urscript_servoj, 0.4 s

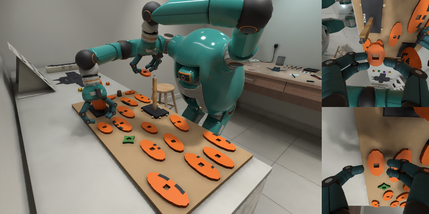R joints 114 25 -70 43 95 -84 -142, 649 20 846, -1 22 -98, -100 -7 -1, 46, tips 0 -32 130, 12 31 131, -12 31 131. L joints 139 63 -88 108 -51 68 68, 433 13 1010, -9 -39 -92, 100 -4 -8, 29, tips 0 25 130, 12 -24 131, -12 -19 130. Torso joints 376. Base. Camera 853 632 1206, -57 -69 -44, -77 63 1
servoj([1.9917, 0.4412, -1.2220, 0.7557, 1.6632, -1.4584, -2.4829]) # right
rq_move(161) # right
set_thumb([0.000, -0.032, 0.130]) # right
set_index([0.012, 0.031, 0.131]) # right
set_middle([-0.012, 0.031, 0.131]) # right
servoj([2.4282, 1.1005, -1.5431, 1.8784, -0.8961, 1.1807, 1.1895]) # left
rq_move(195) # left
set_thumb([0.000, 0.025, 0.130]) # left
set_index([0.012, -0.024, 0.131]) # left
set_middle([-0.012, -0.019, 0.130]) # left
set_torso([0.376])
set_base([0.000, 0.000, 0.0000])

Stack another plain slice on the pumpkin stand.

servoj([1.9545, 0.4320, -1.2243, 0.7612, 1.6439, -1.4274, -2.4926]) # right
rq_move(162) # right
servoj([2.4832, 1.1155, -1.5613, 1.9587, -0.9193, 1.2333, 1.2718]) # left
rq_move(226) # left
set_thumb([0.000, 0.022, 0.129]) # left
set_index([0.012, -0.019, 0.129]) # left
set_base([0.000, 0.000, -0.0001])
